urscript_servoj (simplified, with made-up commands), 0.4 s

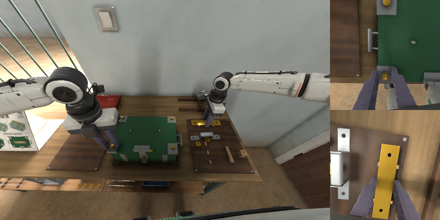R joints 94 45 -113 87 94 -71 -43, 512 -279 824, 1 0 -100, 99 -11 1, 35. L joints 90 48 -87 123 92 -93 78, 366 174 928, -1 0 -100, 5 -100 0, 28. Torso joints 346. Base. Head -6 46. Camera 150 -8 1316, 69 -7 -72, -10 -99 0
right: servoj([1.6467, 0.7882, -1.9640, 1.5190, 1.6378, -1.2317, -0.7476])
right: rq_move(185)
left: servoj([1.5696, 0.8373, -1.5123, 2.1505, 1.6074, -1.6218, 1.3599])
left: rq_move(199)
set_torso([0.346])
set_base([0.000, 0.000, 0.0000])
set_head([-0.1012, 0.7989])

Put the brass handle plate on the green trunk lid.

right: servoj([1.7433, 0.7908, -1.9276, 1.5820, 1.6839, -1.3342, -0.7004])
right: rq_move(255)
left: servoj([1.6100, 0.8917, -1.4736, 2.1251, 1.6645, -1.6681, 1.2851])
set_torso([0.349])
set_base([0.000, 0.000, 0.0001])
